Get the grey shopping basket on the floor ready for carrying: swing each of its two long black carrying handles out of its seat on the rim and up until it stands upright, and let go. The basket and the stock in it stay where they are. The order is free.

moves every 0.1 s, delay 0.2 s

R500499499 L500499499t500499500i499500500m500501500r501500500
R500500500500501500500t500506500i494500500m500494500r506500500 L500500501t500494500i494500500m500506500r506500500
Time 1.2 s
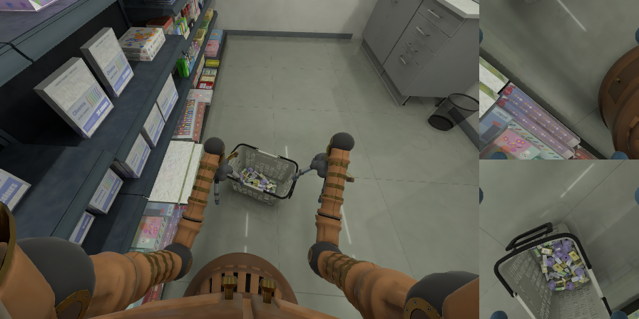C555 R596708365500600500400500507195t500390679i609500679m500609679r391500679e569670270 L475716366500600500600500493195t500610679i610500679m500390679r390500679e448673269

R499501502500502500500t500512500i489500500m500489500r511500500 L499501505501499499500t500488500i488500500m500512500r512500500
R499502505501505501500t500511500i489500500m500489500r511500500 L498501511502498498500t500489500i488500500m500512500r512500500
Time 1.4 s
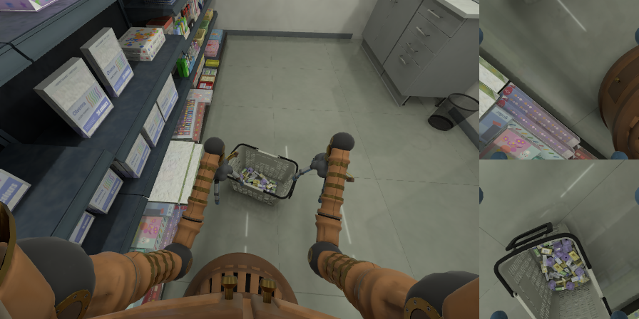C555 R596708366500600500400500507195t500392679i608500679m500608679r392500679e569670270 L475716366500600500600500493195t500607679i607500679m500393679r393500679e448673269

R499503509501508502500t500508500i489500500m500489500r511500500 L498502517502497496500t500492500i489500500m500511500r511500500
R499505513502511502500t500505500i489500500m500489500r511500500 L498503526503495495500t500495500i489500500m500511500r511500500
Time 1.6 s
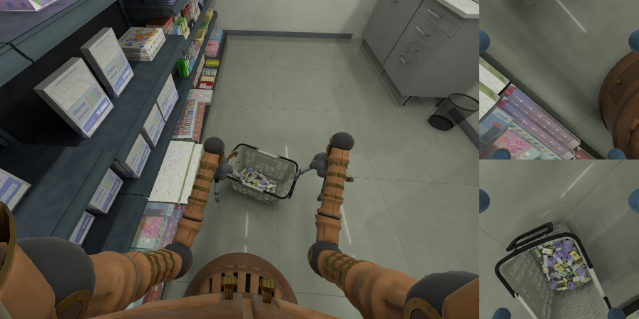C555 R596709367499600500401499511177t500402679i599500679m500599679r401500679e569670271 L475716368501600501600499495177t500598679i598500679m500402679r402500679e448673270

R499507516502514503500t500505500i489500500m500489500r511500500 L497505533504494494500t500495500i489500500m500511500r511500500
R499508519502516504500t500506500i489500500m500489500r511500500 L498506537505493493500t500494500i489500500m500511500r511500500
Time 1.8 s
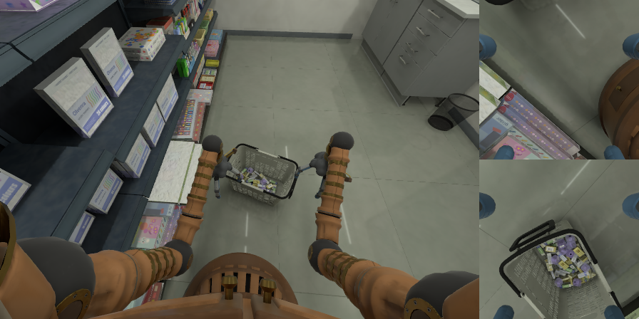C555 R596710370498600501402497519167t500405679i592500679m500592679r408500679e570669273 L474717374505600503600495498166t500594679i592500679m500408679r408500679e448672273

R499509520503517503500t500507500i489500500m500489500r511500500 L497506540505493492500t500492500i489500500m500511500r511500500
R500509520503518503500t500508500i489500500m500489500r511500500 L497506541506493492500t500492500i489500500m500511500r511500500
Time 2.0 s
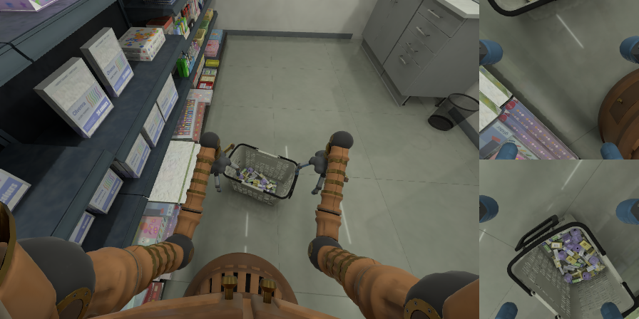C555 R595713375494600503406493534153t500410679i583500679m500583679r417500679e570668275 L474719384511599507599489505153t500590679i583500679m500417679r417500679e449670277

R499509520503518504500t500509500i489500500m500489500r511500500 L496506540506492492500t500491500i488500500m500512500r512500500
R499509520503517504500t500509500i489500500m500489500r511500500 L497506540506492492500t500491500i488500500m500512500r512500500
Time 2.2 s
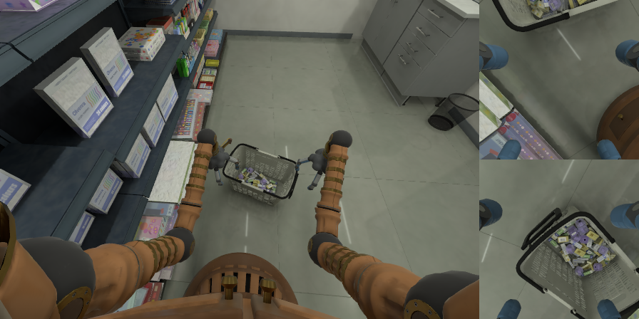C555 R595715380492600506412490547141t500416679i577500679m500577679r423500679e570667278 L473721394516598511598483510140t500584679i576500679m500424679r424500679e449669283

R499509520503517503500t500509500i488500500m500488500r512500500 L498505541506493492500t500491500i488500500m500512500r512500500
R499509520503518503500t500509500i488500500m500488500r512500500 L497506541506492493500t500491500i488500500m500512500r512500500
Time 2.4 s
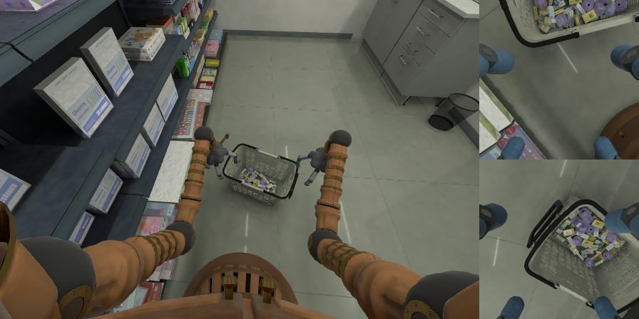C555 R595717384491599508418488555132t500420679i571500679m500571679r429500679e570666280 L473722401520597514597478514130t500579679i570500679m500430679r430500679e449667287

R499509520503518504500t500509500i488500500m500488500r512500500 L496506541506492493500t500491500i488500500m500512500r512500500
R499509520503518504500t500511500i487500500m500487500r513500500 L496506541507492492500t500489500i488500500m500512500r512500500
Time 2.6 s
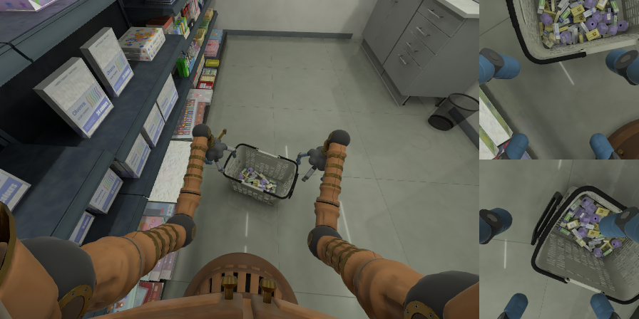C555 R595719388490599511427485566118t500426679i564500679m500564679r436500679e570665282 L473724410524595519594472518117t500573679i563500679m500437679r437500679e449664293

R499509520503518503500t500512500i487500500m500487500r513500500 L497505541507492492500t500488500i487500500m500513500r513500500
R499508519503517503500t500512500i488500500m500488500r512500500 L498505539506493493500t500488500i489500500m500511500r511500500
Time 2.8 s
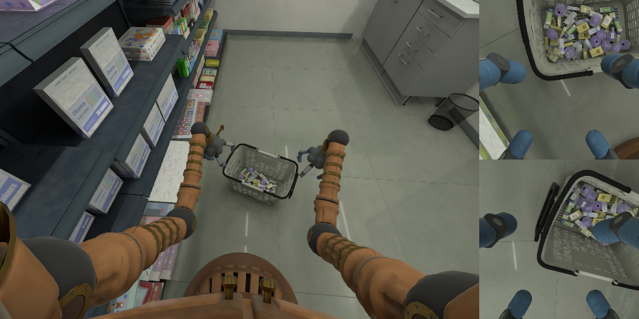C555 R595722393488598514437482576104t500433679i557500679m500557679r443500679e570664285 L472725420528593524591466523103t500567679i556500679m500444679r444500679e449662298

R499508518503516503500t500513500i494500500m500494500r506500500 L497505538506493493500t500487500i494500500m500506500r506500500
R499508516503514503500t500513499i496500499m500496499r504500499 L497505533506493494500t500487500i497500500m500503500r503500500
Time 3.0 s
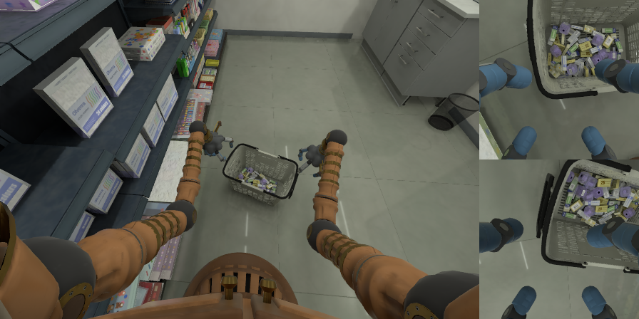C555 R594724398488598517448479583088t500441679i549500679m500549679r451500679e570663287 L472727429532590529588460526087t500559679i548500679m500452679r452500679e449658304

R499505513502512502500t500503499i494500498m500494498r506500498 L498503526505495495500t500497499i494500498m500506498r506500498
R499503509502508501500t500509496i482500494m500482494r518500494 L499502518503497496500t500490496i483500494m500517494r517500494
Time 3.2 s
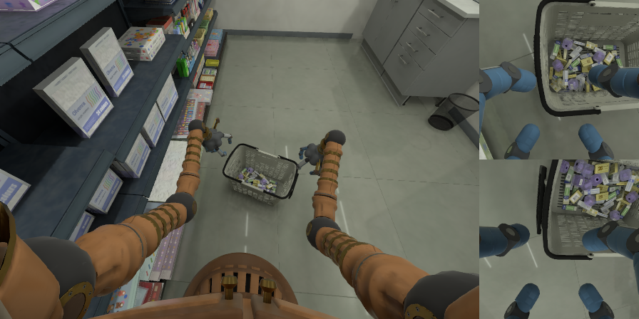C555 R594726401487597520459476588077t500449679i546500679m500546679r454500679e569662288 L471728437535587534584455529076t500550679i546500679m500454679r454500679e449655309

R499502505501505501500t500504500i500500501m500500501r500500501 L499501511502497498500t500498499i498500499m500502499r502500499
R500501502501503500500t500507499i494500498m500494498r506500498 L499500505502498499500t500491498i493500498m500507498r507500498
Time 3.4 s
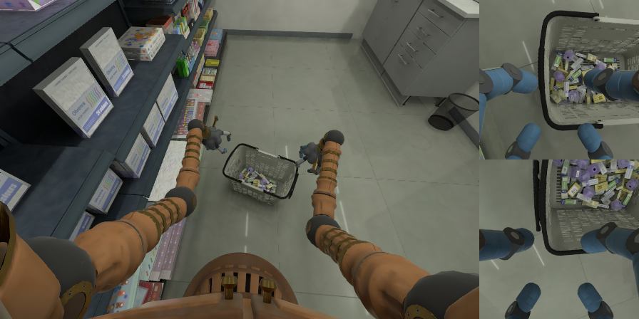C555 R594727404488597522465475590067t500452678i539500677m500539677r461500677e569662289 L471729441537586536582452530067t500547678i539500677m500461677r461500677e449653312

R500499500501501500500t500497502i509500503m500509503r491500503 L500499501t500501502i509500503m500491503r491500503
Rt500499502
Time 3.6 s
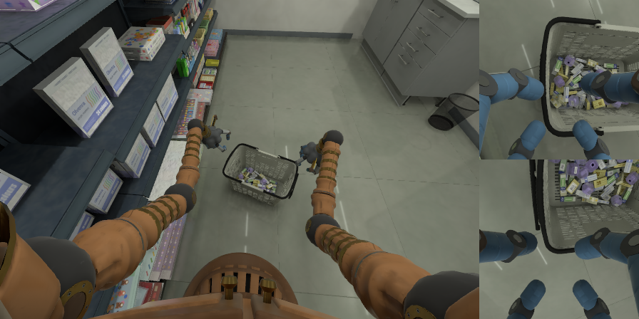C555 R594727405488597523468475591061t500457677i537500677m500537677r463500677e569662290 L471729443537585538581451531058t500542677i536500676m500464676r464500676e449652313

Rt500499501i507500502m500507502r493500502
hold
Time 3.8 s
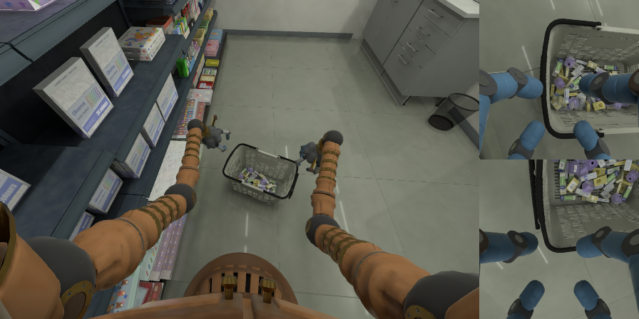C555 R594727405488597523468474591069t500455679i543500679m500543679r457500679e569662290 L471729443537585538581451531067t500544679i543500678m500458678r458500678e449652313

hold
hold
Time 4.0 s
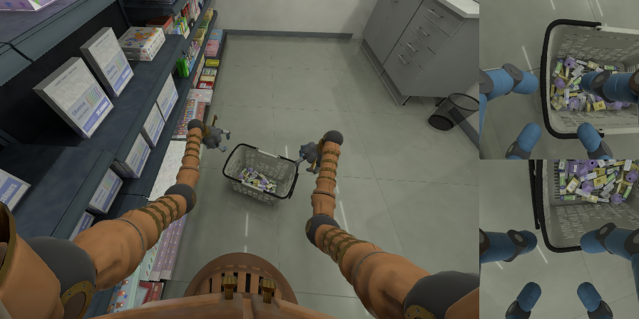C555 R594727405488597523468474591069t500455679i545500679m500545679r455500679e569662289 L471729443537585538581451531069t500545679i544500679m500456679r456500679e449652313

R500498499
L500498498
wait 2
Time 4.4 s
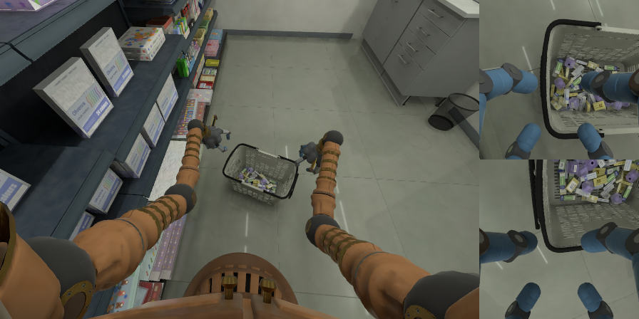C555 R594727405488597523468474591069t500455679i545500679m500545679r455500679e569662289 L471729443537585538581451531069t500545679i544500679m500456679r456500679e449652312

hold
L499499500
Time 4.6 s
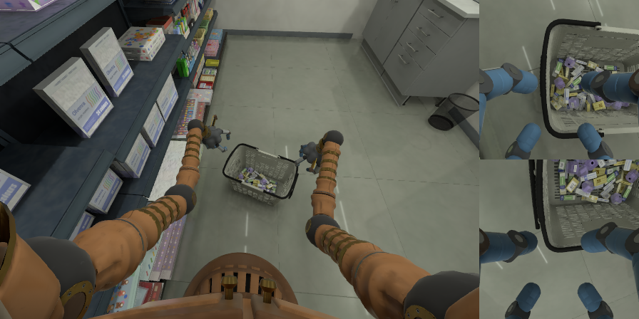C555 R594727405488597523468474591069t500455679i545500679m500545679r455500679e569662289 L471729443537585538581451531069t500545679i544500679m500456679r456500679e449653312

R499502499e499502503 L499502500e499500504
R499507499e499507503 L500508499e499506504
R500513499e500513503 L500514499e499512503
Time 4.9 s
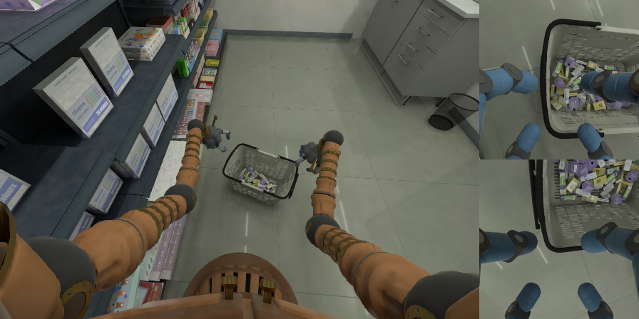C555 R594727405488597523468474591069t500455679i545500679m500545679r455500679e569661290 L471729443537585538581451531069t500545679i544500679m500456679r456500679e449652313

R500518499e500517503 L500518499e499516503
R499522500e501519503 L500521499e500517504
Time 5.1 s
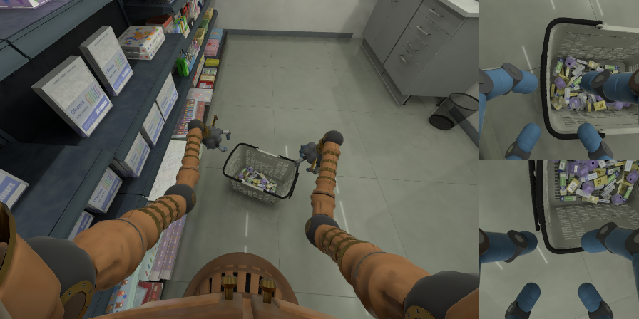C555 R594727404488597523468474591069t500455679i545500679m500545679r455500679e569662290 L471729443537585538581451531069t500545679i544500679m500456679r456500679e449652313

R499525500e501519503 L500524499e500517504
R500522499e501519503 L500521500e500517504
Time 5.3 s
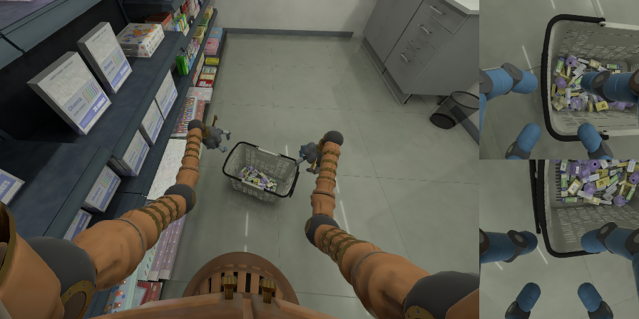C555 R594728404488597523467474591069t500455679i545500679m500545679r455500679e569662290 L471730443537585538581451531069t500545679i544500679m500456679r456500679e448652313

R500518499e500519502 L499519500e500518503
R500518499e500519503 L499518499e500518503
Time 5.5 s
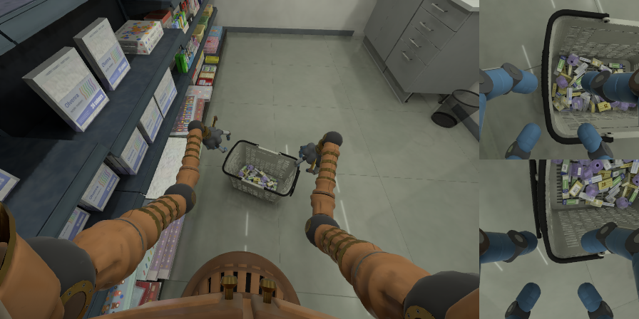C555 R594729404488597523467475591069t500455679i545500679m500545679r455500679e569662289 L471731443537585538581451531069t500545679i544500679m500456679r456500679e448652313

R500520499e501519503 L500519499e500518503
R500520500e501519503 L500520499e500518503
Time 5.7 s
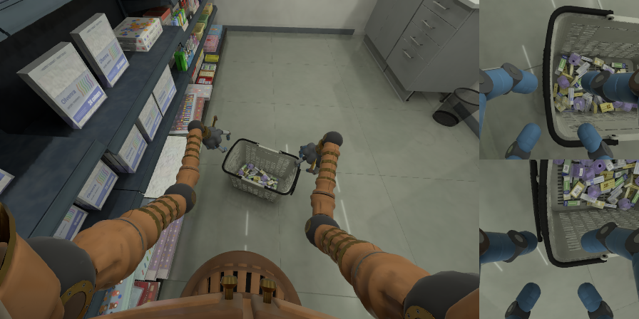C555 R594729404488597523467474591069t500455679i545500679m500545679r455500679e568661290 L471730443537585538581451531069t500545679i544500679m500456679r456500679e449651313

R500518500e501519503 L500519499e500518503
R500518500e500519503 L500518499e499518503
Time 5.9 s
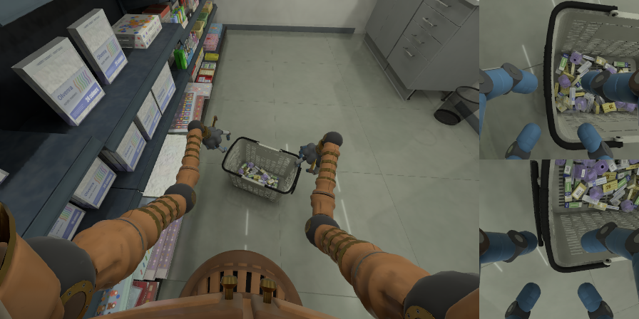C555 R594729405488597523468474591069t500455679i545500679m500545679r455500679e569661290 L471731443537585538581451531069t500545679i544500679m500456679r456500679e449651313

R500519499e500519502 L500519499e499518503
R499519499e501519502 L499520499e500518503
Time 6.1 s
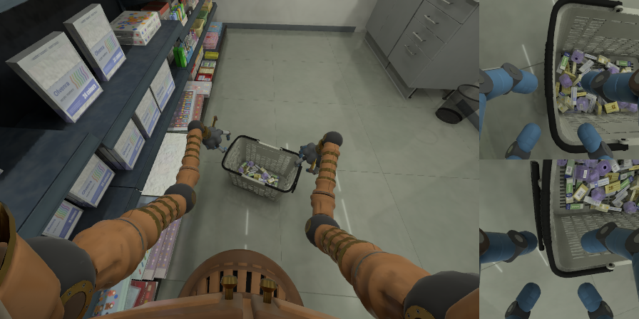C555 R594729405488597523468474591069t500455679i545500679m500545679r455500679e569662290 L471730443537585538581451531069t500545679i544500679m500456679r456500679e448652313

R500518499e501519502 L500519499e500518503
R500518500e500519503 L500517500e500518503
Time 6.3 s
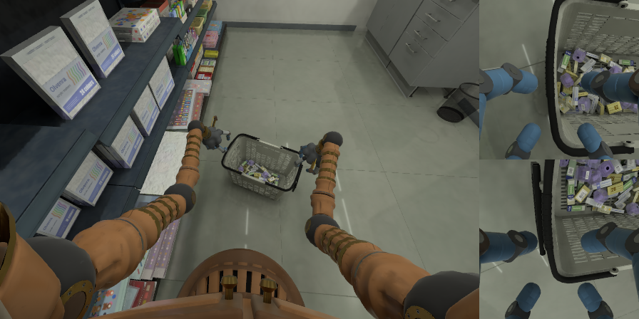C555 R594729405488597523467474591069t500455679i545500679m500545679r455500679e569662290 L471731443537585538581451531069t500545679i544500679m500456679r456500679e448652313

R500520500e500519503 L500519500e500518503
R499520499e501519502 L500520499e500518503
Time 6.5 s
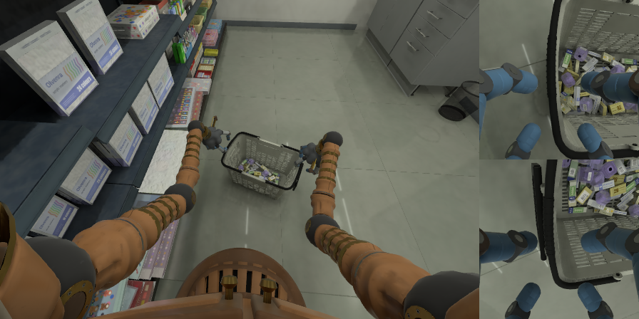C555 R594729405488597523468474591069t500455679i545500679m500545679r455500679e569662290 L471730443537585538581451531069t500545679i544500679m500456679r456500679e448652313

R500518499e501519502 L500518499e500518502
R500517499e500519502 L500517499e500518502
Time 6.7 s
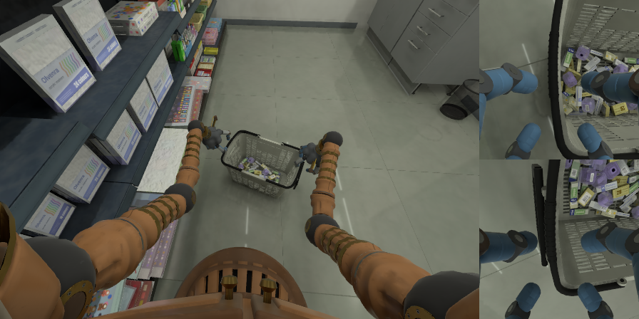C555 R594729404488597523467474591069t500455679i545500679m500545679r455500679e569661290 L471731443537585538581451531069t500545679i544500679m500456679r456500679e448651313

R500514500e500519503 L500514499e500518502
R500509500e500515503 L499509500e500515502
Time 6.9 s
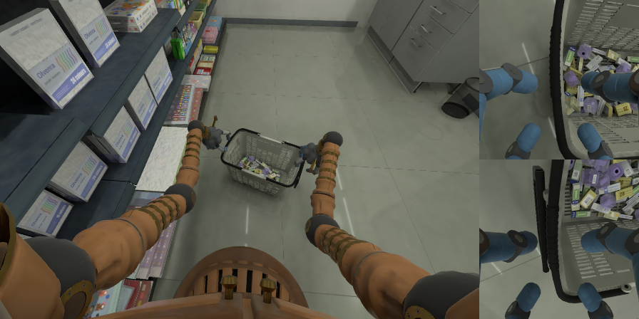C555 R594728404488597523468474591069t500455679i545500679m500545679r455500679e569661290 L471730443537585538581451531069t500545679i544500679m500456679r456500679e448651313

R500504500e501507503 L499503500
L500500499
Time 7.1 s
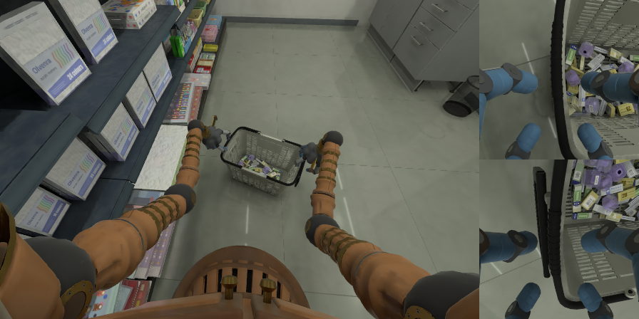C555 R594727405488597523468474591069t500455679i545500679m500545679r455500679e568662290 L471729443537585539581451531069t500545679i544500679m500456679r456500679e449652313

R499499499
hold
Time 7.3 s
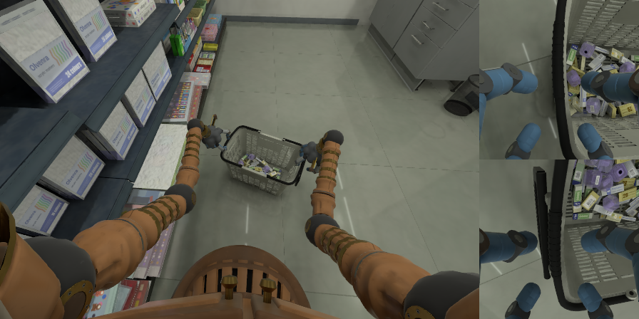C555 R594727405488597523468474591069t500455679i545500679m500545679r455500679e569662290 L471728443537585539581451531069t500545679i544500679m500456679r456500679e449652313

hold
R500505501 L502504501
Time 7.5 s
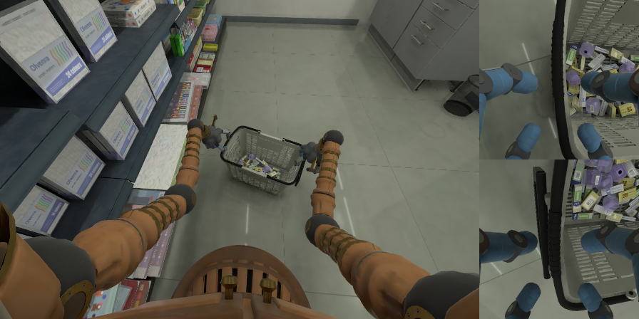C555 R594727405488597523468474591069t500455679i545500679m500545679r455500679e569662290 L471728443537585538581451531069t500545679i544500679m500456679r456500679e449652313

R500510502 L505509503
R499516503 L508514506
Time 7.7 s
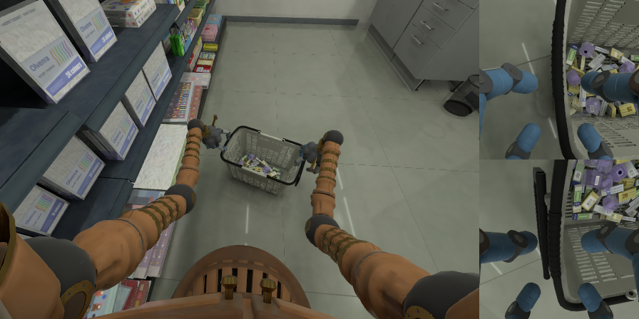C555 R594728405488597523467474591069t500455679i545500679m500545679r455500679e569662290 L472730443537585538581451531069t500545679i544500679m500456679r456500679e449652313

R499519504t500502500i497500500m500497500r503500500 L509516507t500497500i498500500m500502500r502500500
R499520504t500508500i495500500m500495500r505500500 L508514506t500492500i496500500m500504500r504500500
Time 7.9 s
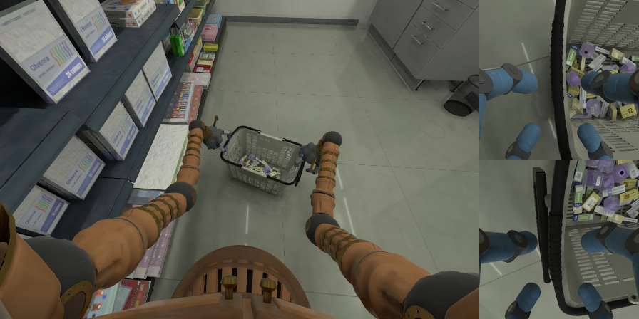C555 R594733406487597522467475591069t500456679i545500679m500545679r455500679e569661291 L474734445537585538581451531069t500545679i544500679m500456679r456500679e449650316

R498517504t500511500i492500500m500492500r508500500 L506512504t500488500i493500500m500507500r507500500
R498513503t500511500i489500500m500489500r511500500 L504509503t500488500i489500500m500511500r511500500
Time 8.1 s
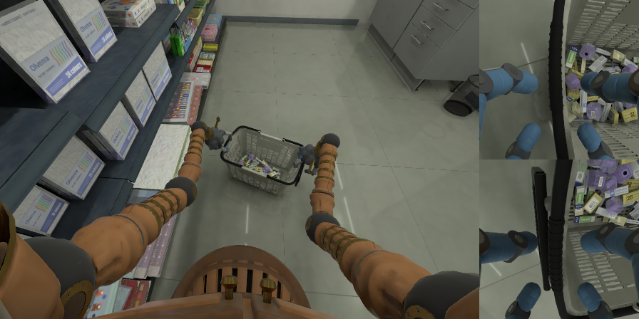C555 R593737407487597522467475591061t500461679i541500679m500541679r459500679e569661292 L475737446537585538581451531061t500539679i541500679m500459679r459500679e449647319

R499509501t500512500i488500500m500488500r512500500 L502505502t500488500i489500500m500511500r511500500
R500504500t500512500i487500500m500487500r513500500 L501501501t500488500i488500500m500512500r512500500
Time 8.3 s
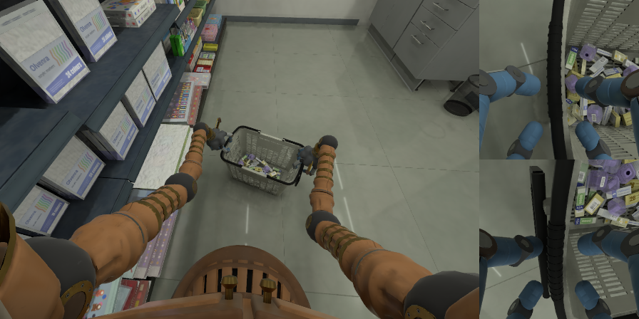C555 R593739408487597523467475591051t500466679i537500679m500537679r463500679e569660293 L476739447537585538581451531050t500533679i537500679m500463679r463500679e450645321

R500500500500500500500t500512500i487500500m500487500r513500500 Lt500488500i488500500m500512500r512500500
Rt500505500i488500499m500488499r512500499 Lt500495500i488500500m500512500r513500500
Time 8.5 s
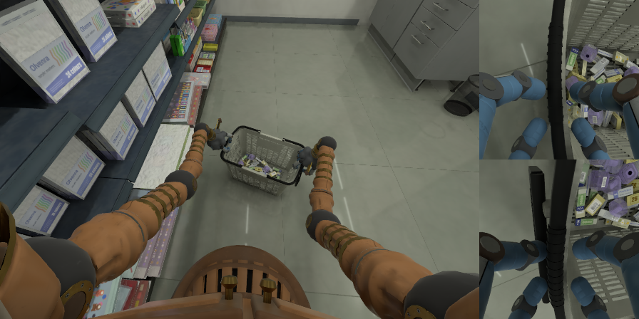C555 R593741408488597523467474591031t500476679i527500680m500527680r473500680e569660293 L476739448537585538581451531032t500523679i528500679m500472679r471500679e450644322

Rt500499500i500500499m500493499r504500499 Li498500499m500502499r506499499
Rt500504498i494499497m499496497r505501497 Lt500496498i495500497m500505497r506498496
